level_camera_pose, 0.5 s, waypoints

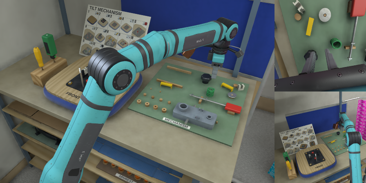R 357 642 928, 0 100 0, -31 0 -95, 28. Base. Camera 739, -1 63 78, 100 1 0
R589661482500600500469500405028 B500500500

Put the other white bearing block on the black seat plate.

R625668479500600500508500400028
